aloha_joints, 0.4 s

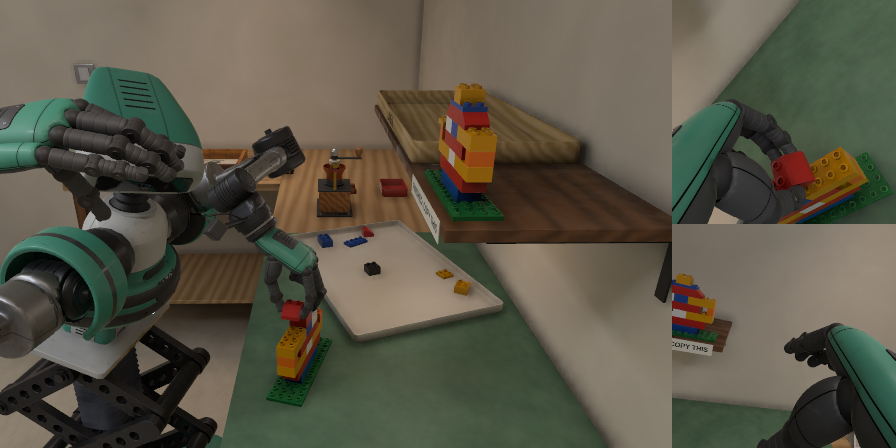R joints 17 92 70 91 105 -82 23, 404 -440 464, 58 42 -70, 80 -12 59, 96, tips 15 -12 123, 21 106 124, 4 106 125, -13 107 122, -28 104 102. L joints 134 4 -88 94 81 -89 87, 473 -140 152, 1 0 -100, -100 7 -1, 26, tips 15 -25 124, 23 -66 125, 6 -66 125, -10 -42 56, -22 -42 51. Torso joints 132. Base. Camera 683 -866 621, -17 91 -39, 98 19 1
[2.345, 0.064, -1.541, 1.641, 1.405, -1.558, 1.520, 0.27, 0.015, -0.025, 0.124, 0.023, -0.066, 0.125, 0.006, -0.066, 0.125, -0.010, -0.042, 0.056, -0.022, -0.042, 0.051, 0.293, 1.610, 1.217, 1.592, 1.841, -1.433, 0.393, 1.00, 0.015, -0.012, 0.123, 0.021, 0.106, 0.124, 0.004, 0.106, 0.125, -0.013, 0.107, 0.122, -0.028, 0.104, 0.102, 0.132, 0.000, 0.000, 0.000]

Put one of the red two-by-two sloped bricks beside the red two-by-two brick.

[2.322, 0.071, -1.557, 1.661, 1.381, -1.537, 1.528, 0.12, 0.018, -0.055, 0.113, 0.022, -0.051, 0.120, 0.006, -0.051, 0.119, -0.011, -0.042, 0.056, -0.021, -0.041, 0.051, 0.292, 1.610, 1.217, 1.593, 1.840, -1.432, 0.392, 1.00, 0.015, -0.012, 0.123, 0.021, 0.106, 0.124, 0.004, 0.106, 0.125, -0.013, 0.107, 0.122, -0.028, 0.104, 0.102, 0.132, 0.000, 0.000, 0.000]
